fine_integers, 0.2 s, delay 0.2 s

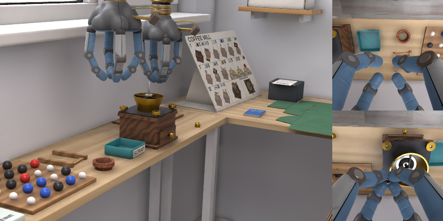R 550 24 186, 0 0 -100, 78 63 0, 8, tips 0 -14 179, 14 0 178, 0 14 179, -14 0 179. L 576 282 229, 0 0 -100, -62 79 0, 31, tips 0 25 178, 25 0 178, 0 -25 179, -25 0 179. Camera 7 1529 461, 32 -92 -23, -94 -33 4
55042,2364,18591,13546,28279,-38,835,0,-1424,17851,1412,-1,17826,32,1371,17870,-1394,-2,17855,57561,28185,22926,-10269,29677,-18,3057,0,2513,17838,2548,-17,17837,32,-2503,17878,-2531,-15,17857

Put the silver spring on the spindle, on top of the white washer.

56004,7171,22927,13546,28289,5,0,0,-428,17341,-19,-14,16964,-54,-135,16981,86,-6,16970,57550,28170,22904,-10266,29670,-29,3087,0,2509,17842,2590,-17,17839,43,-2532,17866,-2506,-3,17844
